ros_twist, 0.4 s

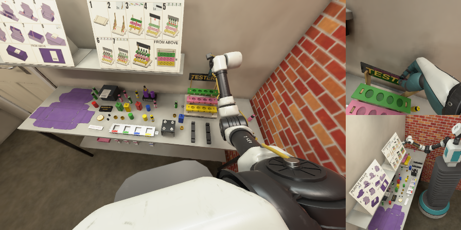R 628 -408 240, 19 17 -97, 89 -44 10, 0, tips 15 40 124, 16 54 126, 6 44 64, -10 43 57, -22 42 52. Base. Head -14 55. Camera 62 -22 711, 55 -14 -82, -24 -97 0

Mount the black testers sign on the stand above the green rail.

twist: {linear: {x: 0.000, y: 0.000, z: 0.000}, angular: {x: 0.00, y: 0.00, z: 0.00}}
gripper: {position: 0.012}
thumb: {thumb_x: -0.002, thumb_y: -0.041, thumb_z: 0.002}
index: {index_x: -0.005, index_y: 0.047, index_z: 0.001}
middle: {middle_x: 0.000, middle_y: -0.004, middle_z: 0.006}
ring: {ring_x: 0.001, ring_y: -0.001, ring_z: 0.006}
little: {little_x: -0.001, little_y: -0.004, little_z: 0.007}
cmd_vel: {linear: {x: 0.000, y: 0.000}, angular: {z: 0.000}}
head: {pan: 0.00, tilt: 0.00}
